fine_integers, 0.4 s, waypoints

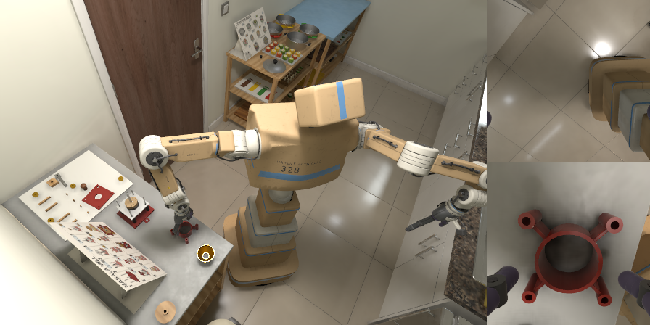R 110 -506 78, 0 0 -100, -78 63 0, 84, tips 0 -50 146, 0 50 147. L 385 415 402, 0 0 -100, 0 -100 0, 126, tips 0 75 146, 0 -74 147. Base. Camera 670 -448 1305, -58 19 -79, 18 98 10
11026,-50645,7843,-13549,28321,-15,8373,0,-5038,14628,0,4995,14688,38478,41455,40249,-31404,5,25,12610,0,7452,14604,0,-7407,14654,0,0,0

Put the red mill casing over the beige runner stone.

10995,-50516,4403,-13424,28389,7,8395,0,-5052,14627,0,5029,14687,38487,41413,40252,-31399,6,24,12610,0,7452,14604,0,-7407,14654,0,-2,0
